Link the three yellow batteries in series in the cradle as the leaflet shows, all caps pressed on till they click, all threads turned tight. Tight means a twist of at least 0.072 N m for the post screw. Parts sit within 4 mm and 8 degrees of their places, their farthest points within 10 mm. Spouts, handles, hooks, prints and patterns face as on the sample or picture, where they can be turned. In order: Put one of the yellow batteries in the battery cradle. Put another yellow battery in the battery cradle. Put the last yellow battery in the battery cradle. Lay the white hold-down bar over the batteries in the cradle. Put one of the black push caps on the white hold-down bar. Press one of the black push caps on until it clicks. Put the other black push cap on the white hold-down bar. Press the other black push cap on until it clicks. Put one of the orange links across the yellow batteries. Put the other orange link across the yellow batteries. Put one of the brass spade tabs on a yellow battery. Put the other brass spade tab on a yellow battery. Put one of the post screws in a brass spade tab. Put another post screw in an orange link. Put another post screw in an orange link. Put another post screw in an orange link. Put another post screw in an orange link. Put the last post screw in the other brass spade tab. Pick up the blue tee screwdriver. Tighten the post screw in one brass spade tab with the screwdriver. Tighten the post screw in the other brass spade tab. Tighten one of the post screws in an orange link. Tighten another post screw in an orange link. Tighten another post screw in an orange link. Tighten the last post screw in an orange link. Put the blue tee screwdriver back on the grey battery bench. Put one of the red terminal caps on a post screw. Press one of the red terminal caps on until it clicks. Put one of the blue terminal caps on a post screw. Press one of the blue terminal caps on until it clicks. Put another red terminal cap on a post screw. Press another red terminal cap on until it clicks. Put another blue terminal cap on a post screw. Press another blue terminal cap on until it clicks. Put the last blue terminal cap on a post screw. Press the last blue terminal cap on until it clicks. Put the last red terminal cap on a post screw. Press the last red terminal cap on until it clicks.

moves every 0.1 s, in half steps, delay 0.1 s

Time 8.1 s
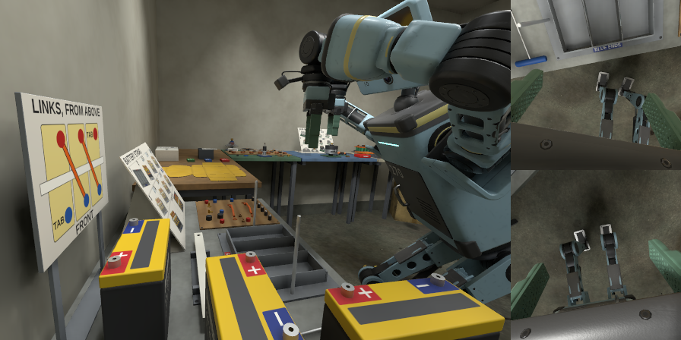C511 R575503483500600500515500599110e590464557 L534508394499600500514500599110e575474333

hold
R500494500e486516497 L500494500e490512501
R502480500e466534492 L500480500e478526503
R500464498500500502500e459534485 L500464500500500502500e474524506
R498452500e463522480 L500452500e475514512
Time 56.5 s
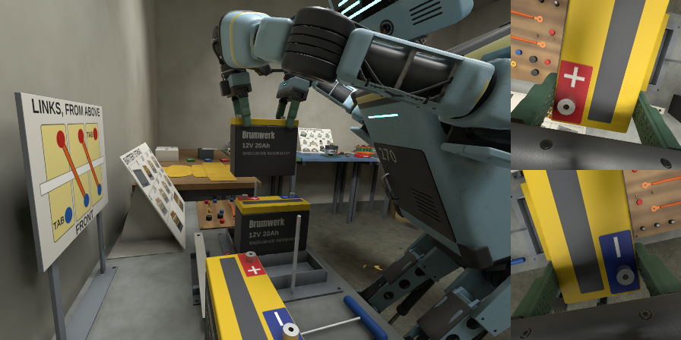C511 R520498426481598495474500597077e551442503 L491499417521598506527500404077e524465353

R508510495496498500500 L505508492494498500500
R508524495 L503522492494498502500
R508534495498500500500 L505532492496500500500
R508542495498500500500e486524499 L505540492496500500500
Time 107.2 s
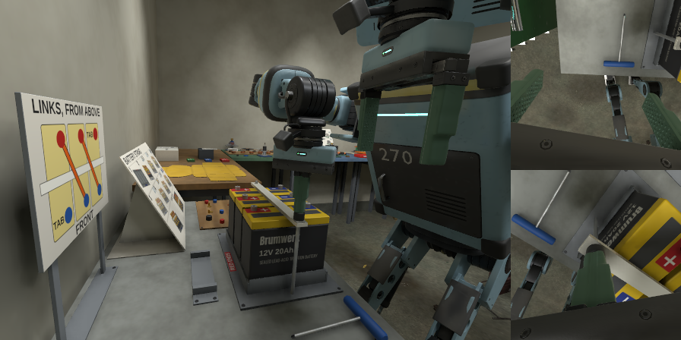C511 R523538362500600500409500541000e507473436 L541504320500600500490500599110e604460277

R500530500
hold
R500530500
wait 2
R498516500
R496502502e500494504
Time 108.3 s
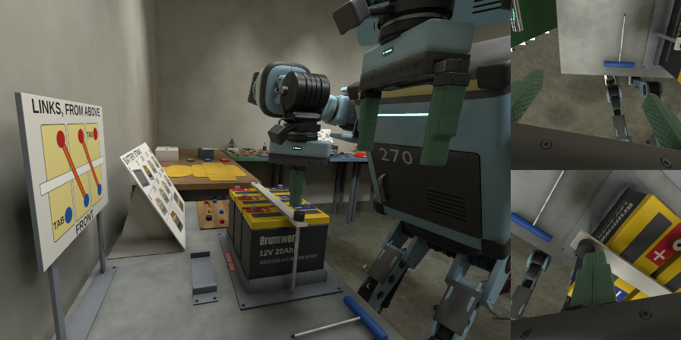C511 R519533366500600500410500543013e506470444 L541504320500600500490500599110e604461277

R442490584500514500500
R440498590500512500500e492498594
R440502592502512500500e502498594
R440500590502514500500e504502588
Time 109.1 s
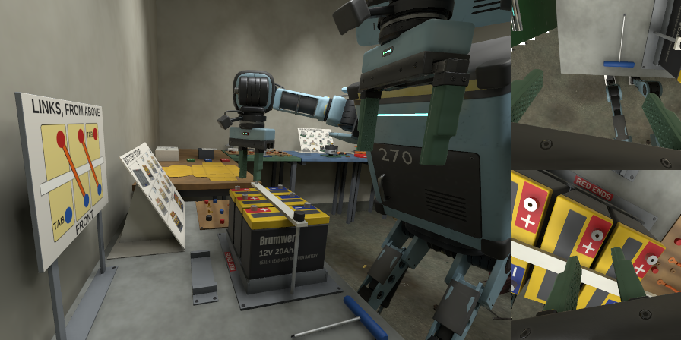C511 R494531405500600500420501560034e506472483 L541504320500600500490500599110e604460277

R440500590502514500500e522506566
R442500588500514500500e524504562
R442508588500514502500
R444516585502514502500
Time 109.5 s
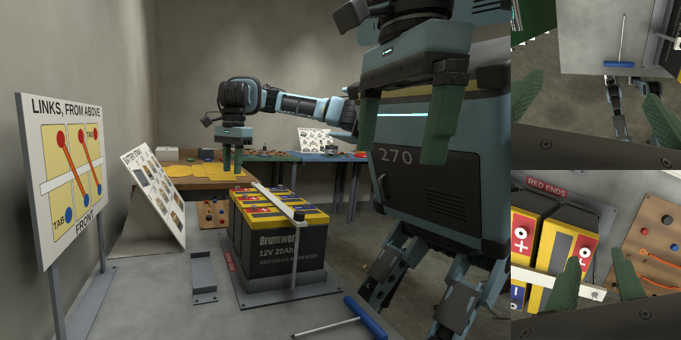C511 R481532425501600499427501569034e511474497 L541504320500600500490500599110e604460277

R451536575502514500500
R460558562500512500500
R467578552500512500500
R471590546500514500500e505528512
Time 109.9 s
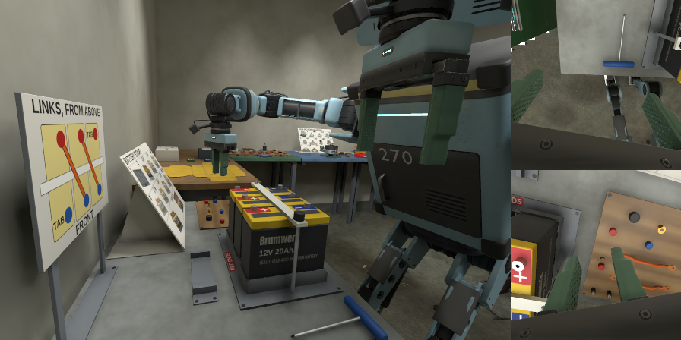C511 R471541440500600500434501575034e514480504 L541504320500600500490500599110e604460277

R471596544500514500500e500528502
R473594542502514500500e500528500
R475588538500512502500
R480580535500510502500
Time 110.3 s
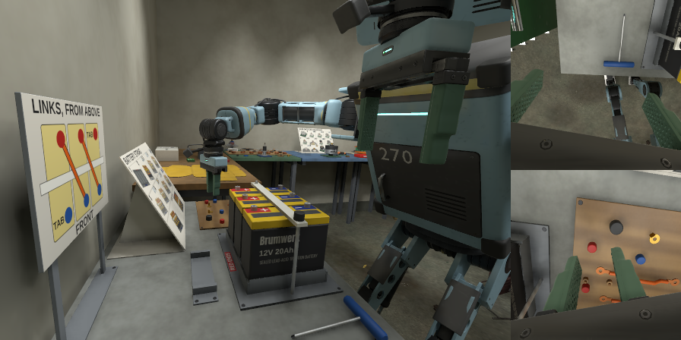C511 R465562450501600500443500582034e514486504 L541504320500600500490500599110e604460277

R482556525500508502500
R489536515500506500500
R495516508
hold
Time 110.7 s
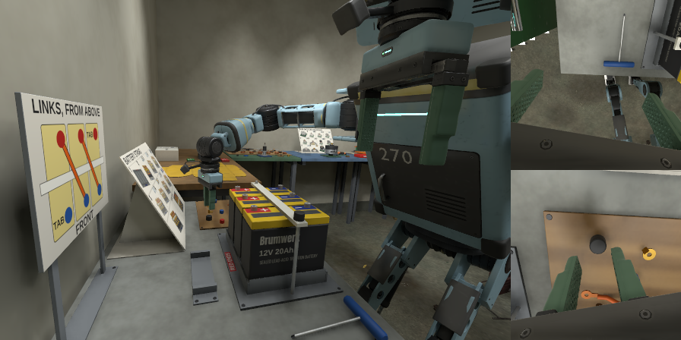C511 R461573455501600500447500585034e514490503 L541504320500600500490500599110e604460277

hold
hold
hold
R498512500
R498526500
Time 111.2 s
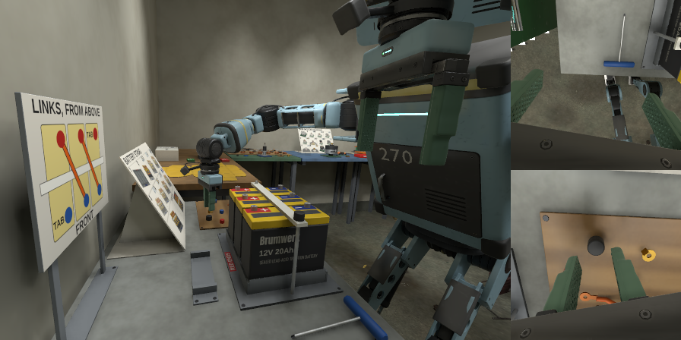C511 R461573455500600500447500585034e514490503 L541504320500600500490500599110e604460277

R500540500
R500544500
R500534500
R500520498
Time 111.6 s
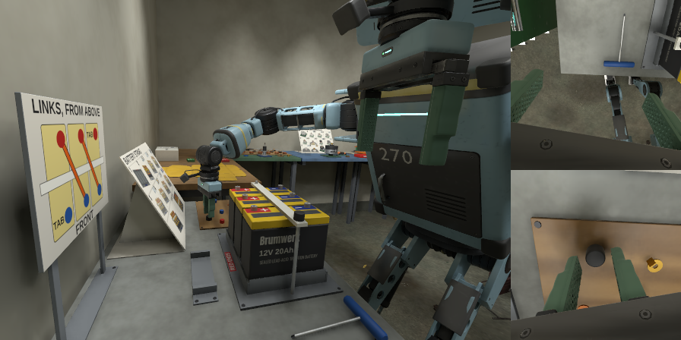C511 R461582455501600500447500585034e513494500 L541504320500600500490500599110e604460277

R500508500
R500502500
hold
hold
R500500500500500500466
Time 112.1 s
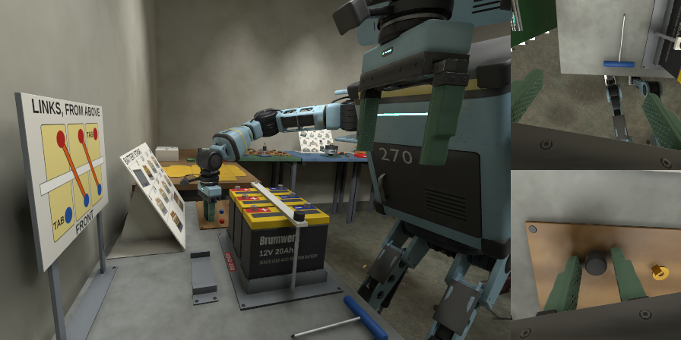C511 R461583455500600500447500585034e513495500 L541504320500600500490500599110e604460277

hold
hold
hold
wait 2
R502488498
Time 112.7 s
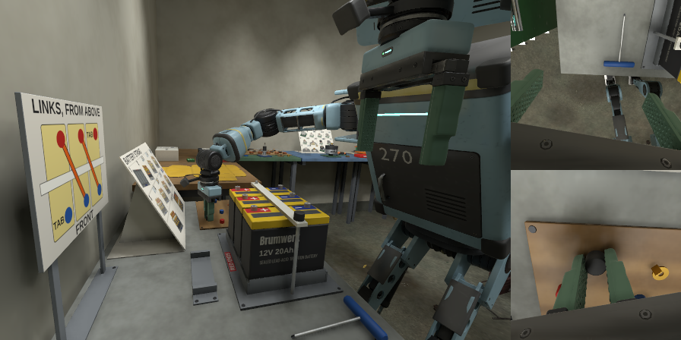C511 R461583455500600500447500585021e513495500 L541504320500600500490500599110e604460277

R504472496e501480508
R512450493
R523432489
R531418482
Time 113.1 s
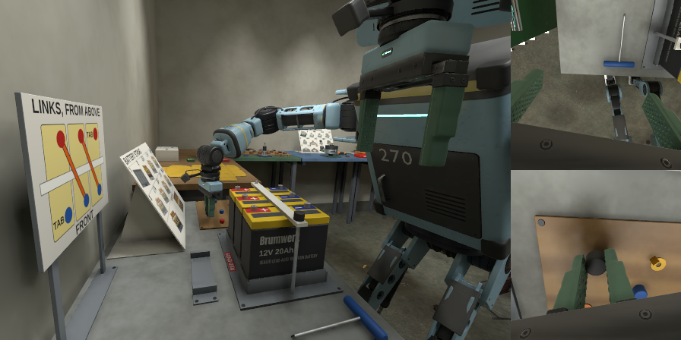C511 R463575454500600500447500585021e514490504 L541504320500600500490500599110e604460277

R541412479500502500500
R546410475e516466525
R546410475e511464515
R546410475
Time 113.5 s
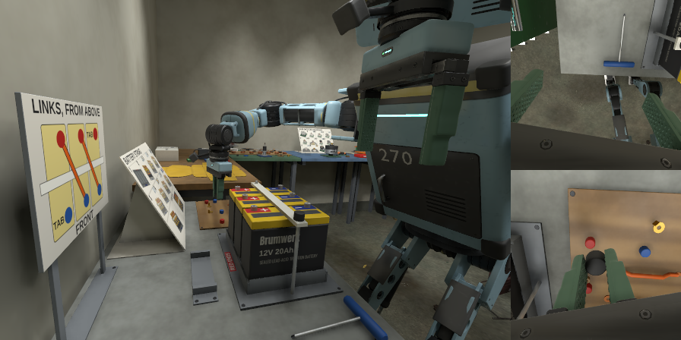C511 R472556449499600500448500585021e518482509 L541504320500600500490500599110e604460277

R546412475
R550420473
R554426469
R564446464
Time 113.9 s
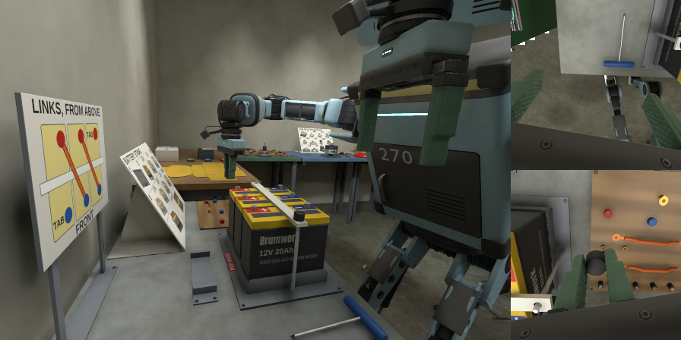C511 R483537443500600500448500585021e519477511 L541504320500600500490500599110e604460277

R573464459500502498500
R571484461e495486490
R560498466e493484488
R542504477e493496489
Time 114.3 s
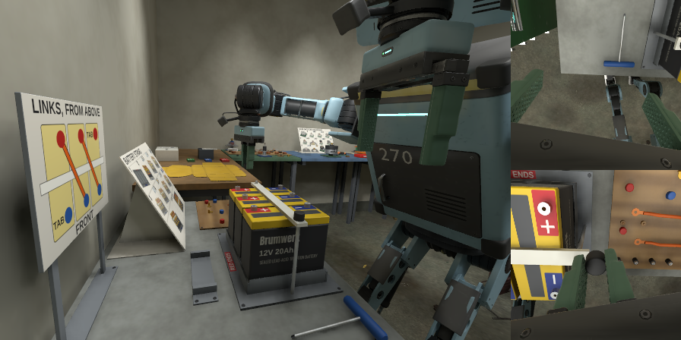C511 R498531435500600500449500586021e518474509 L541504320500600500490500599110e604460277

R523506487e496502496
R510506497
hold
hold
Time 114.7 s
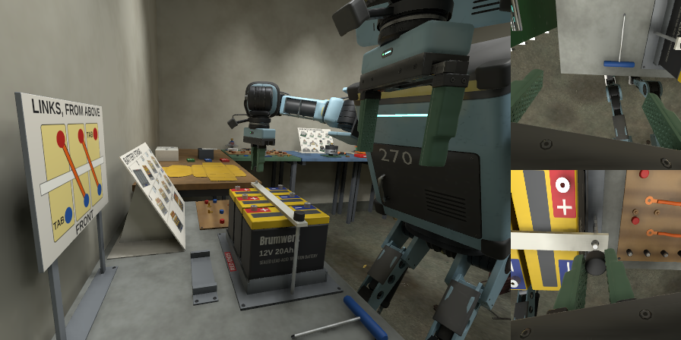C511 R503532433501600500449500586021e517475508 L541504320500600500490500599110e604460277

hold
R500508498
R500516498
R498522500
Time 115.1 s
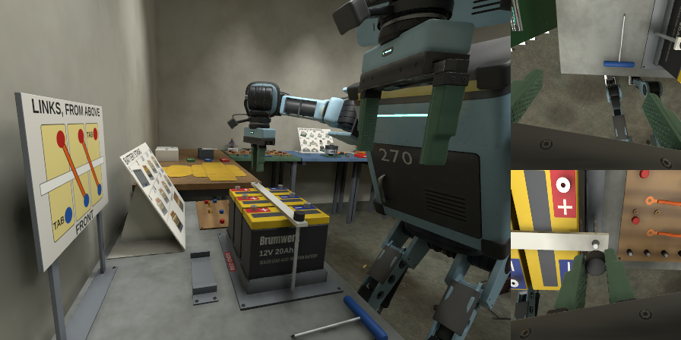C511 R503533432501600500449500586021e517475508 L541504320500600500490500599110e604460277

R498526500
R500524500
R500518500
R500510500
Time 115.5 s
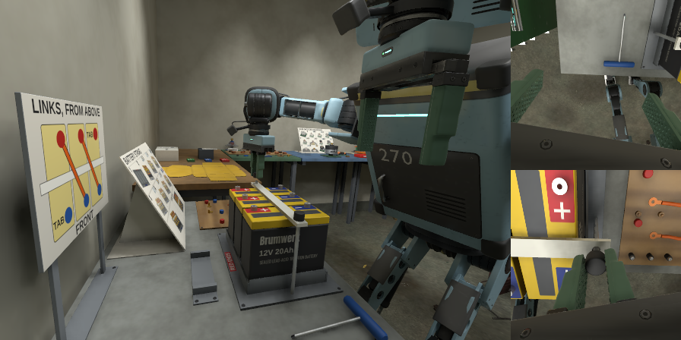C511 R502538432501600500449500586021e517477507 L541504320500600500490500599110e604460277

R500504500
hold
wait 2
R500502500
R500508500
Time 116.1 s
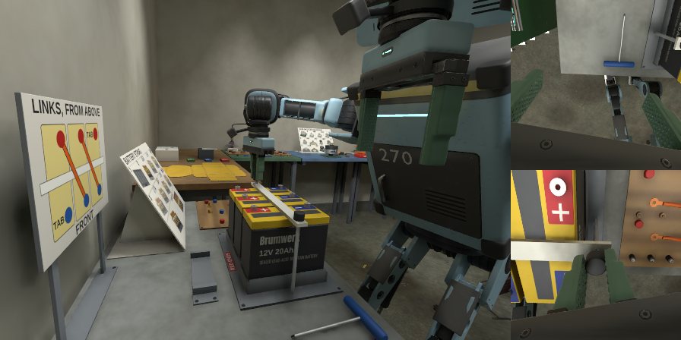C511 R502539432501600500449500586021e517477507 L541504320500600500490500599110e604460277

R500512500
R500512500
R500510500
R500506500
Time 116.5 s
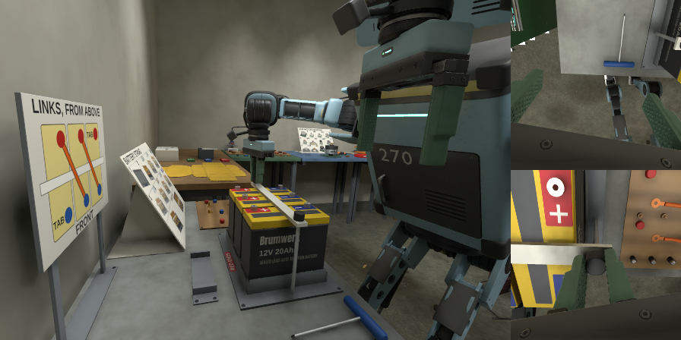C511 R502541432501600500449500586021e517478507 L541504320500600500490500599110e604460277

hold
hold
R500502500500500500510
R500502500500500500505
hold
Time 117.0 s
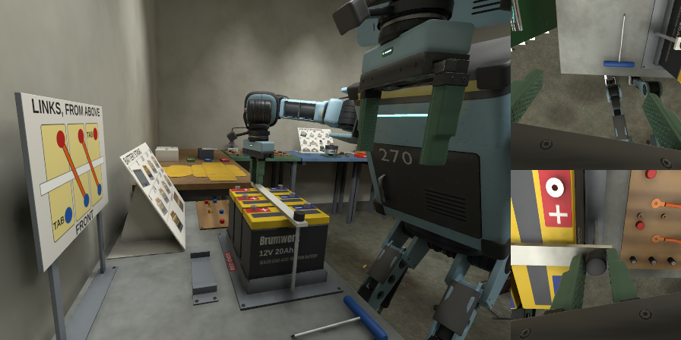C511 R502542432500600500449500586026e517478507 L541504320500600500490500599110e604460277

hold
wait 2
R500490500
R500480502
R500476502
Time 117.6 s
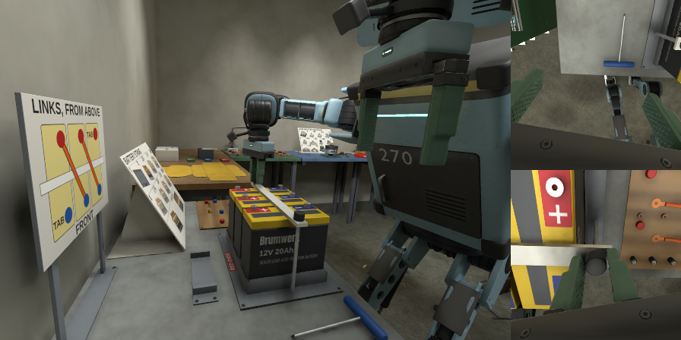C511 R502540432501600500449500586026e517478508 L541504320500600500490500599110e604460277

R500478500
R500486500
R500496500
hold
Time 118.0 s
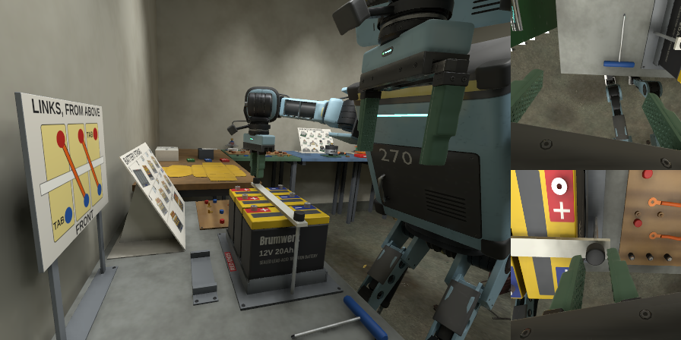C511 R503536433500600500449500586026e517477508 L541504320500600500490500599110e604460277

hold
R500500500500500500474
hold
hold
hold
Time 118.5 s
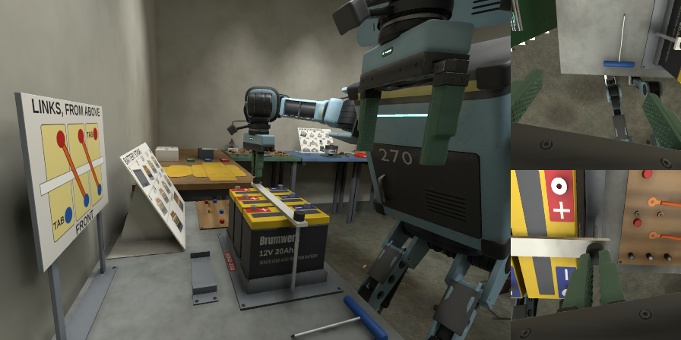C511 R503537433501600500449500586000e517477508 L541504320500600500490500599110e604460277

hold
hold
R500506500
R500512500
R500518500
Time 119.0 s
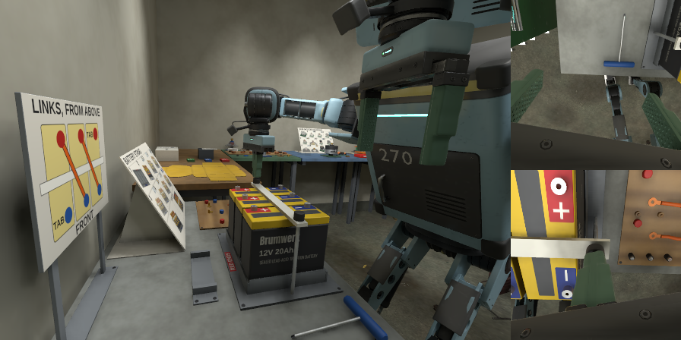C511 R502538433500600500449500586000e517477508 L541504320500600500490500599110e604460277

R502518500e500498502
R502524500
R502528500
hold
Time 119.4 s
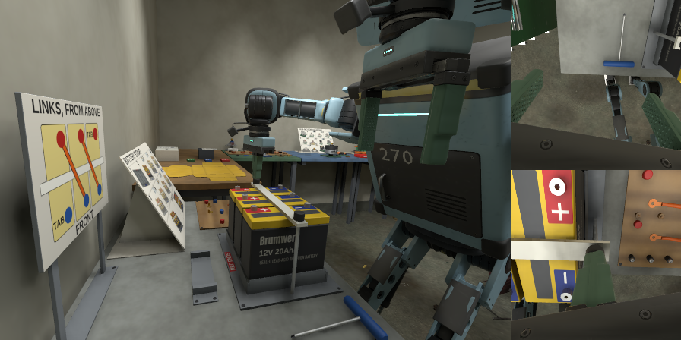C511 R502538433499600500449500586000e517477508 L542504320500600500490500599110e604460277

hold
R502516500
R500502502500498498500
R497484508500494498500
R493466520502490496522
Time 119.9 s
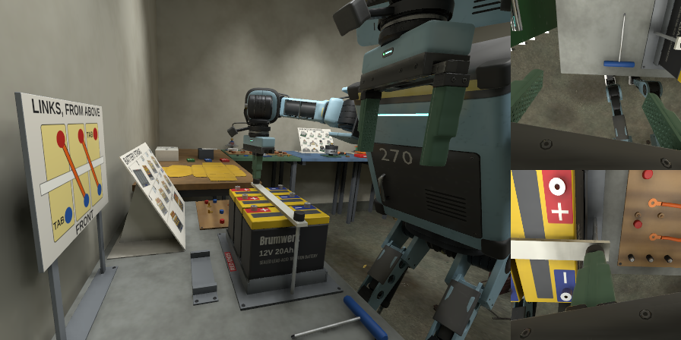C511 R502538433500600500448500585000e517477508 L541505320500600500490500599110e604460277

R486466533504482494500
R479480545504474494500
R477498553506468494500
R476514555508466495500
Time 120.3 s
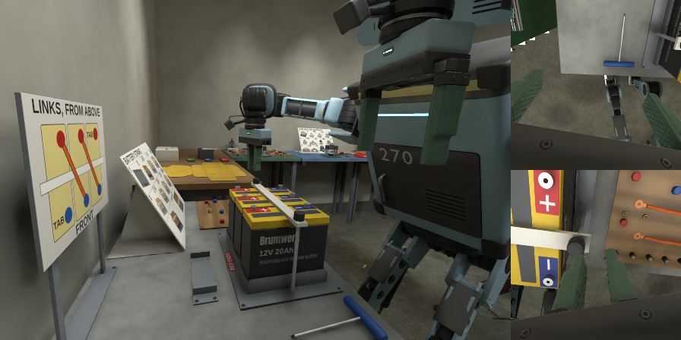C511 R499532441504600503435500576022e521477513 L541504320500600500490500599110e604460277

R479528553510464495500
R479536549510464497500
R479542547510464497500e505506508
R479544547510466497500
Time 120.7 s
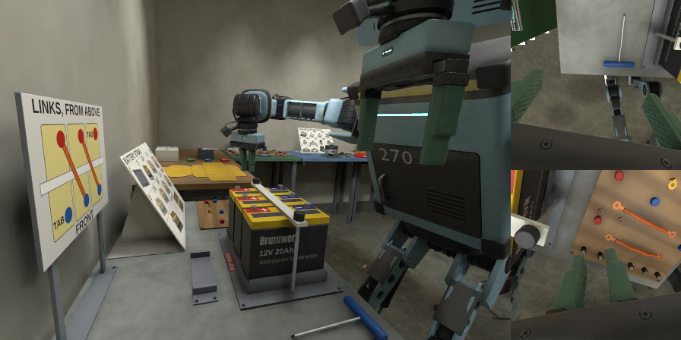C511 R494539452505599512417498556022e523479516 L541504320500600500490500599110e604460277

R479542547510466497500
R479544547512464497500
R477544547510464499500
R479544547510466499500
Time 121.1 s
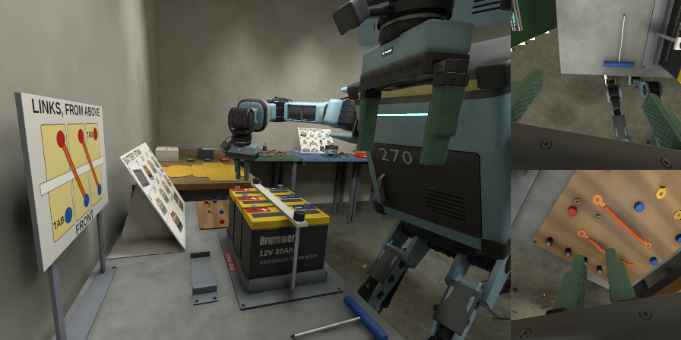C511 R489548462503598521405497531022e524482517 L541504320500600500490500599110e604460277

R479544547510466497500
R477544545510464497500
R477544545510464497500
R479542545510466499500
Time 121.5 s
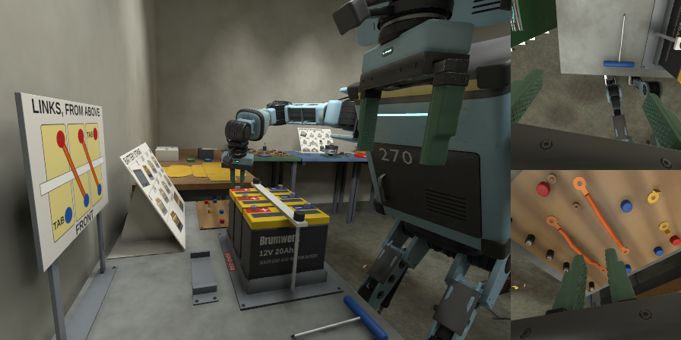C511 R484558473499596529400498505022e525485519 L541504320500600500490500599110e604460277

R479538541510468499500
R484534537508472499500
R486526525506480498500
R491516515504488498500
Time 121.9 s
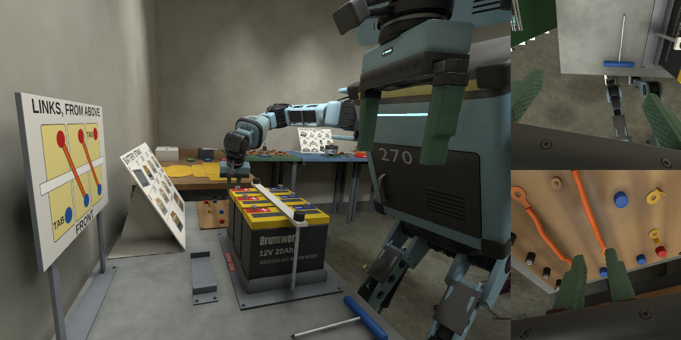C511 R480566481494594534402500482022e526487520 L541504320500600500490500599110e604460277

R495506508502494500500
R500502504
hold
hold
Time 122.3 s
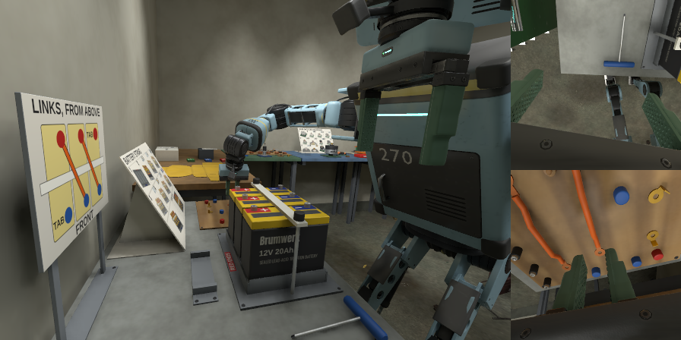C511 R479568483492593535402500478022e527487520 L541504320500600500490500599110e604460277

R500508498e494492496
R500520498e493500491
R500534500e491508489
R502548500
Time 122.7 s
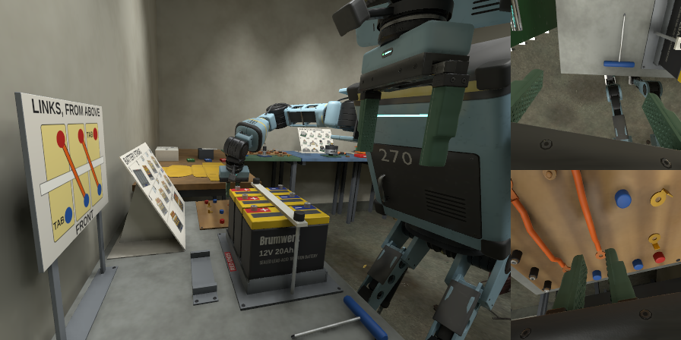C511 R479570483492593535402500479022e525487518 L541504320500600500490500599110e604460277

R500550498
R500540500
R500526500
R500514500
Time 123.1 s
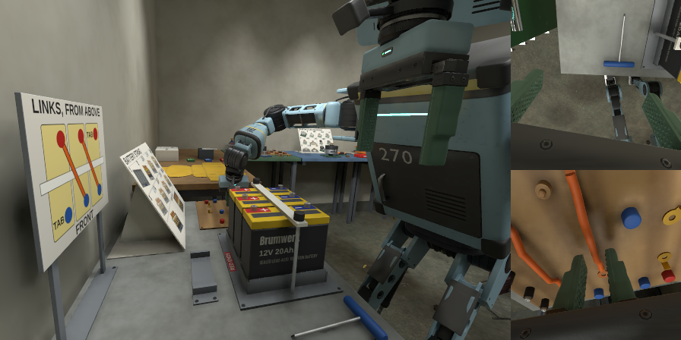C511 R479580483492593536402500479022e523490516 L541504320500600500490500599110e604460277

hold
R500502500
hold
hold
R502500500500500500478
